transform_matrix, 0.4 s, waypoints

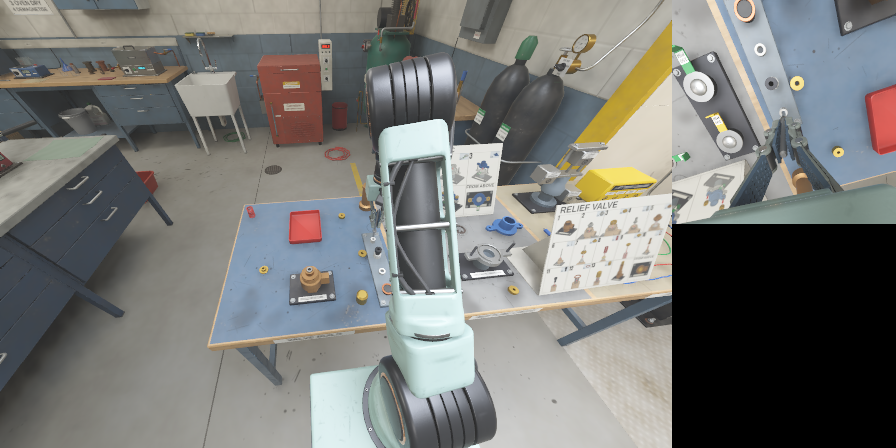R 546 -82 1003, 0 0 -100, 8 100 0, 7. Base. Camera 0 125 1576, 69 -8 -72, -11 -99 0
matrix: -0.997 0.081 0.002 0.546 0.081 0.997 0.001 -0.082 -0.002 0.001 -1.000 1.003; gripper: 0.007
base: 0.000 0.000 0.000

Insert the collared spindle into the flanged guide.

matrix: -0.997 0.080 0.000 0.469 0.080 0.997 0.000 0.030 0.000 0.000 -1.000 1.065; gripper: 0.000
